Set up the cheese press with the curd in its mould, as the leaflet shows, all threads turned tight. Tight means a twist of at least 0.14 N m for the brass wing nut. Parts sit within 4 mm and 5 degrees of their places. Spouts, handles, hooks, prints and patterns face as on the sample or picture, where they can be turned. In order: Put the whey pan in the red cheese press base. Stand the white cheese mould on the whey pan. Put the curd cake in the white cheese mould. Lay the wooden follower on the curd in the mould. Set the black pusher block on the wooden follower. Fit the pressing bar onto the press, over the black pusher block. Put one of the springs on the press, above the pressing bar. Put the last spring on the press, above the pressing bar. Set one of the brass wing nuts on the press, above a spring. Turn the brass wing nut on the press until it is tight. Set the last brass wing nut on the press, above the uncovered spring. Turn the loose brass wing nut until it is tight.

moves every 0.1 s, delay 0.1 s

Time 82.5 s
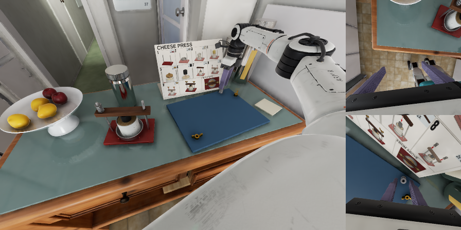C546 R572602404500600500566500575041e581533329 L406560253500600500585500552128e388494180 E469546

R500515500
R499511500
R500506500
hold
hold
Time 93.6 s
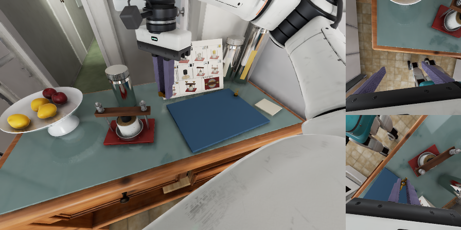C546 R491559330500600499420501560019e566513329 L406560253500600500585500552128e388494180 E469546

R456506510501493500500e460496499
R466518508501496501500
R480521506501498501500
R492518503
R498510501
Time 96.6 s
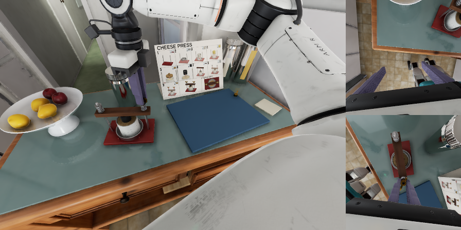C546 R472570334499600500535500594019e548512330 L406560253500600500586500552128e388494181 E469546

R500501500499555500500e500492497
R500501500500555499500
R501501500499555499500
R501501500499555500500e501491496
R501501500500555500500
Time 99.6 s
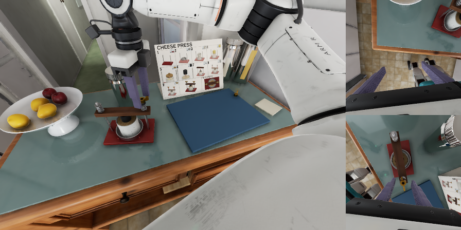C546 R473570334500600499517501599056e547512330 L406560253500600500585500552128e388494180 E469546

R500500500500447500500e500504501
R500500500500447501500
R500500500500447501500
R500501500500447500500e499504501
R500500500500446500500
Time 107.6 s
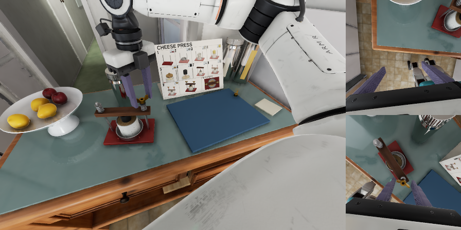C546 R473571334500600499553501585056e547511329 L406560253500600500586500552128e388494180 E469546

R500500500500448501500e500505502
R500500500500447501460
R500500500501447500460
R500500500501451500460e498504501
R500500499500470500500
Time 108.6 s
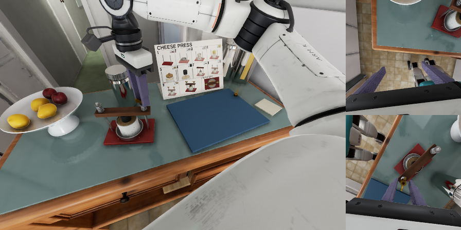C546 R473571334500600500435500576028e547516331 L406560253500600500585500552128e388494180 E469546

hold
R500500500500522500500
R500500500500545500492
R500500500500553500500e501493498
R500500500500553500500
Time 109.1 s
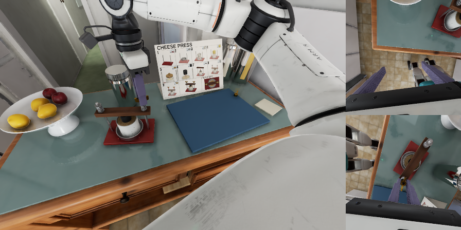C546 R473571334500600500463500593019e547515331 L406560253500600500585500552128e388494180 E469546

R500500500500553500500e501491497
R500500500499554500500
R500500500500554499500
R500500500500553499500e500492497
R500500500499553500500
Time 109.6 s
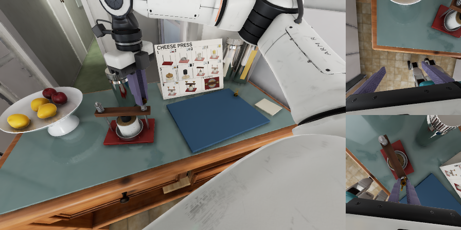C546 R473571334500600500559500581019e547511329 L406560253500600500585500552128e388494180 E469546

R500500500500554500500
R500500500500554500500e500490496
R500500500499553500500
R500500500499553500500
R500500500499554500500e500491496
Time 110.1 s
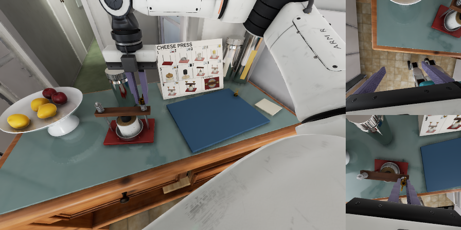C546 R473571334500600500600500493019e548506328 L406560253500600500585500552128e388494181 E469546

R500500500499554499500
R500500500500553499500
R500500500500553500500e499490495
R500500500499550500537
R500500500499531499500
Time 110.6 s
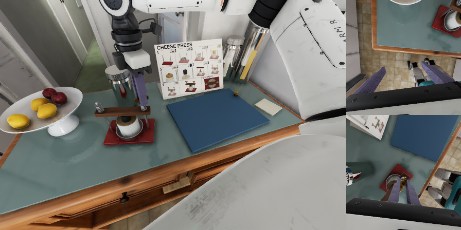C546 R473571334500600500555500417019e547501325 L406560253500600500585500552128e388494180 E469546

R500500500500511500500
hold
hold
hold
R500500500499496500500
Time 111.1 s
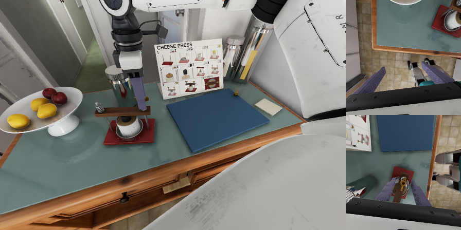C546 R473571334499600500520500402056e547500325 L406560253500600500585500552128e388494180 E469546

R500500500500477500500
R500500500500457500500e500506503
R500500500500448500500
R500500500500446500500
R501500500500446500500e500508504
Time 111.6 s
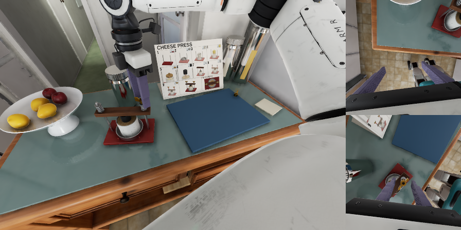C546 R473571334500600499568500426056e547503326 L406560253500600500585500552128e388494180 E469546

R500500500500446500500
R500500499500446500500
R500501500500446500500e500507503
R500500500500446500500
R500500500500447501500
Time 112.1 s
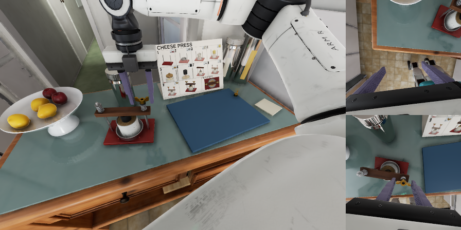C546 R473571334500600499598500520056e547508328 L406560253500600500585500552128e388494180 E469546

R500500500500447501500
R500500501500446500500e499506502
R500500500500446500500
R500500500501446500500
R500500500501446500500e499507502
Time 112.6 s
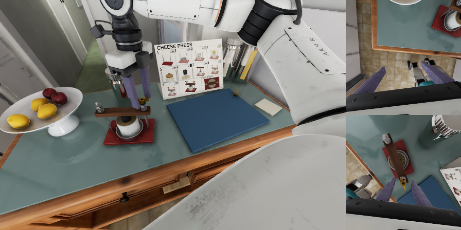C546 R473571334500600499544501590056e547512330 L406560253500600500585500552128e388494180 E469546

R500500500500446500500
R500500500500446500500e499504501
R500501500500446500500
R500500500500446501500
R500500500500446501500e501504501
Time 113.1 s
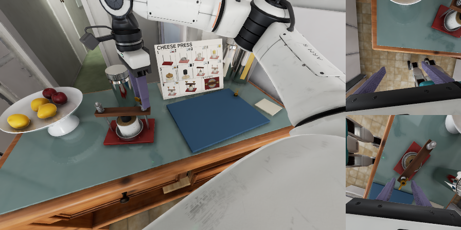C546 R473571334500600499438501578056e547516331 L406560253500600500585500552128e388494180 E469546

R500500500500446500500
R500500500500447500500
R500500500500447500500
R500500500500446501500e500503501
R500500499500446501500
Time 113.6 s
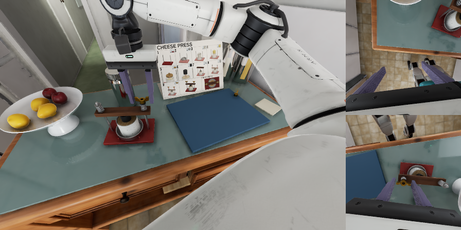C546 R473571334500600499401500488056e546519332 L406560253500600500585500552128e388494180 E469546

R500500500500446501460
R500500500500446500460e497505501
R500500501501450500460
R499500500500469500500
R500500500500489500471
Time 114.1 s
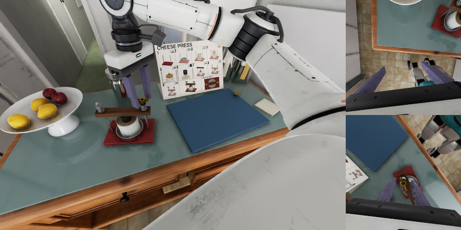C546 R473571334500600500457500410041e546522332 L406560253500600500585500552128e388494180 E469546

R500500500
hold
R500500500500501500492
hold
R500500500500500500500
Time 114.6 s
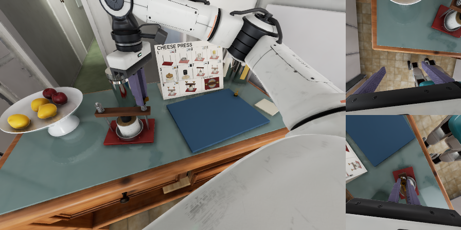C546 R473571334500600499466500406019e545522332 L406560253500600500585500552128e388494180 E469546

hold
hold
R500500500500522500500e502496499
R500500500500545500500
R500500500500553500500
R500500500500554500500e502494499
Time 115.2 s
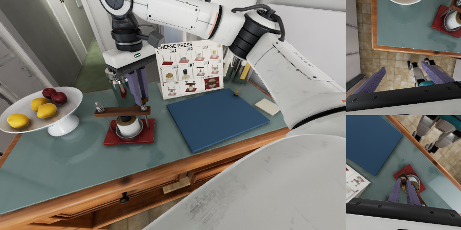C546 R473571334500600499429500429019e546521332 L406560253500600500585500552128e388494180 E469546

R500500500500554500500
R500500500500553499500
R500500500500553499500e500495499
R500500500500554500500
R500500500500554499500e501493498
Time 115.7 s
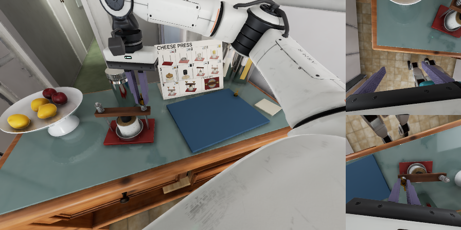C546 R473572334500600500403500523019e546519331 L406560253500600500586500552128e388494180 E469546

R501500500500554499500
R501500500500553500500
R501500500499553499500e500493498
R500500500499554499500
R500500500499554500500
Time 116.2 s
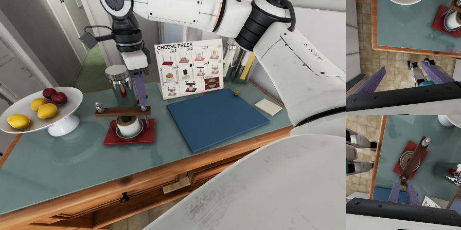C546 R473571334500600500468500595019e547515331 L406560253500600500585500552128e388494180 E469546

R501500500499554499500e500491497
R501500500499554499500
R501500500499553500500
R500500500499553500500
R500500500499554500500e500492497
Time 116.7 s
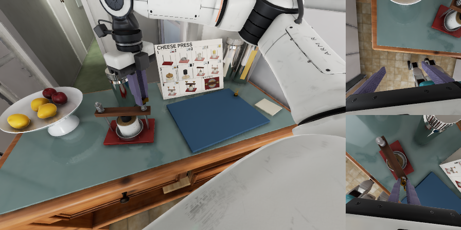C546 R473571334500600500563500577019e548511329 L406560253500600500585500552128e388494180 E469546

R500500500499554500500
R500500500499554500500
R500500500499553500500e500491497
R500500500499553500500
R500500500499554500500
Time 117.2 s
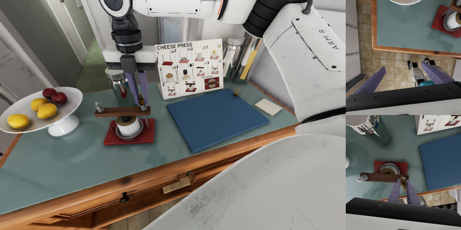C546 R473572334500600500599500487019e547507328 L406560253500600500586500552128e388494180 E469546

R500500500499554500500e500491496
R500500500500553500500
R500500500500553500500
R500500500499550500537e499491495
R500500500500531500500
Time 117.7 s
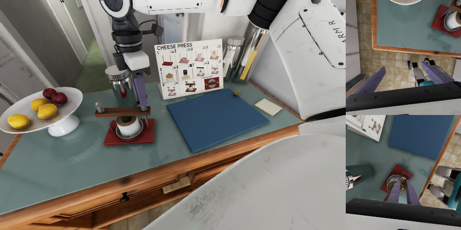C546 R473572334500600500542500409019e548503326 L406560253500600500585500552128e388494180 E469546

R500500500500511500500
hold
hold
hold
R500500500500496500500
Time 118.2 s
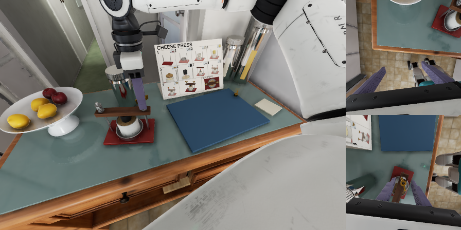C546 R473571334500600500524500403056e547500325 L406560253500600500585500552128e388494180 E469546

R500500500500477500500
R500500500500457500500
R500500500500448500500e500509504
R500500500500446500500
R500500500500446500500
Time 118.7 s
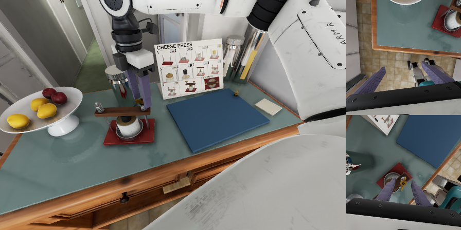C546 R473571334500600499577500437056e548503326 L406560253500600500585500552128e388494180 E469546

R500500500500446500500e500508504
R500500500500446500500
R500500500500446500500
R500501500500446500500e500506502
R500500500500446500500
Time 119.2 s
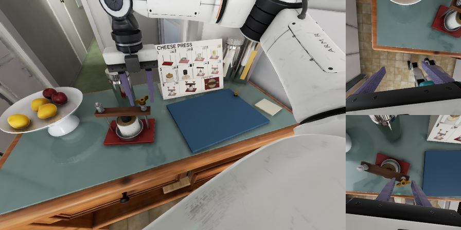C546 R473571334500600499594500533056e547509329 L406560253500600500585500552128e388494180 E469546

R500500500500445500500
R500500500500446501500
R500500500500446501500e501506502
R501500500500446500500
R500500500500446500500
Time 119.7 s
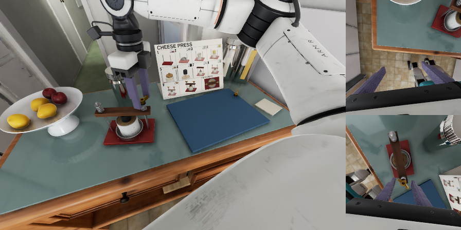C546 R473571334500600499520501598056e547513330 L406560253500600500585500552128e388494180 E469546

R500501500500446500460e499506502
R500500500501446500460
R500500500501449501460
R500500500500468500500e500502500
hold
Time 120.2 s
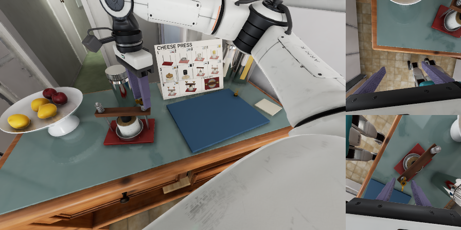C546 R473572334500600500431500572050e547517331 L406560253500600500585500552128e388494180 E469546

R499500500500499500473
R500500500
hold
hold
R500500500500523500500
R500500500500546500500
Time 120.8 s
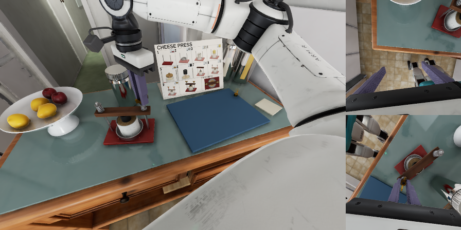C546 R473571334500600499431501573019e547516331 L406560253500600500585500552128e388494180 E469546

R500500500500554500500e502492498
R500500500500555500500
R500500500500555500500
R500500500500555499500e500491497
R500500500500555499500
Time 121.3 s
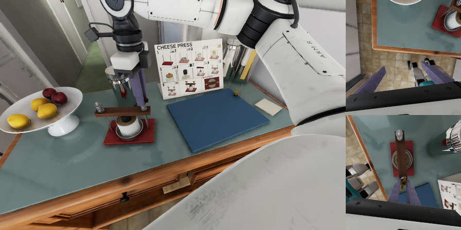C546 R473571334500600499526501596019e547513330 L406560253500600500585500552128e388494180 E469546

R500500500500555500500
R500500500500555499500
R500500499500555499500e499492497
R500500500500555500500
R500500500500555500500e500490496
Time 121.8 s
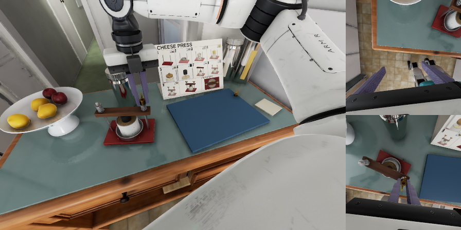C546 R473572334500600500597500526019e548509329 L406560253500600500585500552128e388494180 E469546

R500500500500555499500
R500500500499555499500e499491496
R500500500499555500500
R500500500500551499537
R500500499500532499500e499493496
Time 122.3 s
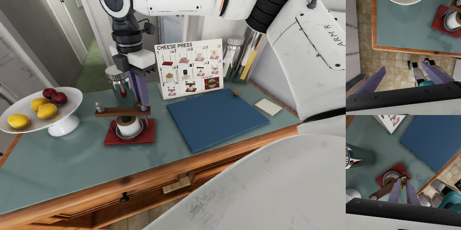C546 R473572334500600500571500430019e548505327 L406560253500600500585500552128e388494181 E469546

hold
hold
R500500499499500500500
hold
R500500501500496500500
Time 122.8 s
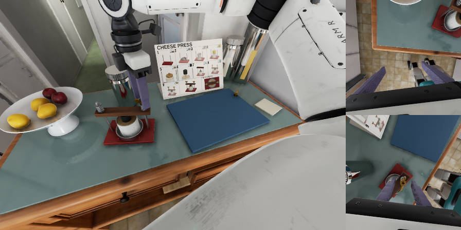C546 R472572333500600499557499418056e547503326 L406560253500600500585500552128e388494180 E469546

R500500501500477500500
R500500500500457500500
R500500500500447501500e501507504
R500500500500445501500
R500500500500445500500
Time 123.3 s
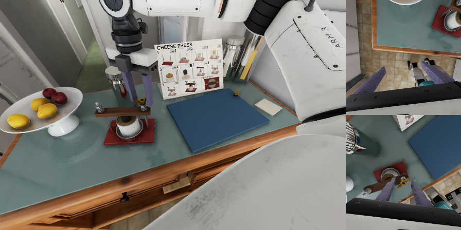C546 R472572334500600499595500469056e547506327 L406560253500600500586500552128e388494180 E469546

R500500500500445500500e499508503
R500500501500446500500
R500500500500446500500
R501500500500445501500e500506502
R500500500500445501500
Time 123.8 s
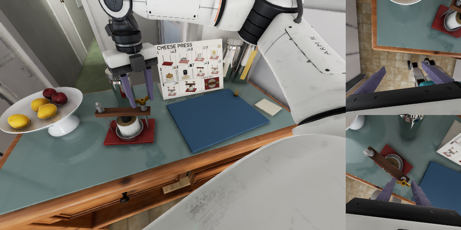C546 R472572334500600499575501566056e547511329 L406560253500600500585500552128e388494180 E469546

R500500500501446500500
R500500500501446500500
R500500500500445500500e500506502
R500500500500445500460
R500500500500445500460e499504501
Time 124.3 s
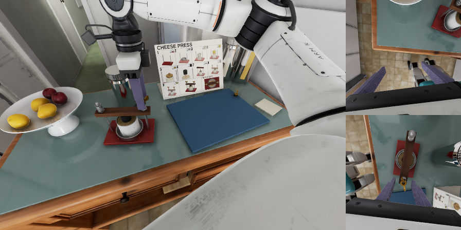C546 R473572334500600500481500598056e547515330 L406560253500600500586500552128e388494180 E469546

R500501500500449500460
R500500500500469500500
R500500500500489500473
hold
hold
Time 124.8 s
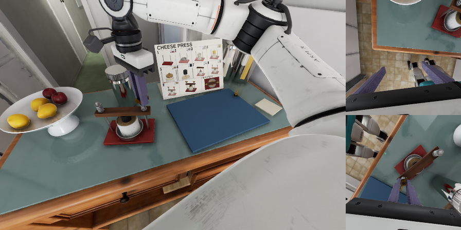C546 R473572334500600499429501571019e547517331 L406560253500600500585500552128e388494180 E469546

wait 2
R500500500500523500500
R500500500500547500500e502493498
R500500500500555500500
R500500500500555500500
R500500500500555500500e501493498
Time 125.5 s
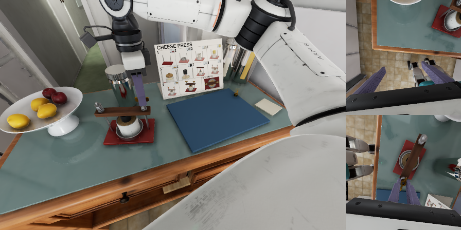C546 R473572334500600499477501597019e547515331 L406560253500600500585500552128e388494180 E469546

R501500500500555499500
R501500499500555499500
R500500499500555499500e501491497
R500500499500554499500
R500500499500554499500
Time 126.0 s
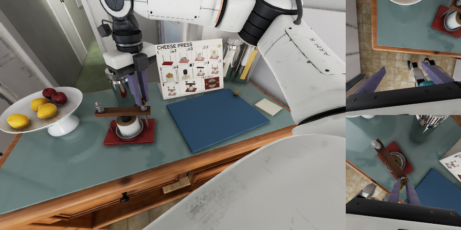C546 R473572334500600500573500569019e548511329 L406560253500600500586500552128e388494180 E469546

R500500499499555499500e500491496
R500500499499555499500
R500500499500555499500
R500500499500555500500e500491496
R500500499499555500500
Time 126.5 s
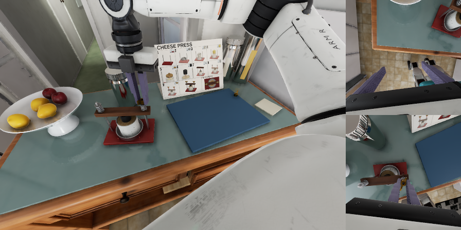C546 R473572334500600500596500473019e548507328 L406560253500600500585500552128e388494180 E469546

R500500499499551499537
R500500499499532500500
R500500499500511500500
hold
hold
